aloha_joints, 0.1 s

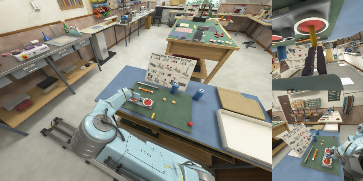R joints -98 58 -60 106 -143 -13 -142, 454 431 101, 72 1 -69, 0 100 2, 8. Torso joints 490. Base. Head 23 48. Camera 10 213 676, 62 27 -74, 39 -92 0
[-1.706, 1.021, -1.049, 1.858, -2.494, -0.235, -2.472, 0.11, 0.490, 0.000, 0.000, 0.000, 0.404, 0.833]

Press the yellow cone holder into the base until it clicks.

[-1.680, 1.034, -1.011, 1.851, -2.488, -0.227, -2.478, 0.12, 0.488, 0.000, 0.000, 0.000, 0.403, 0.833]
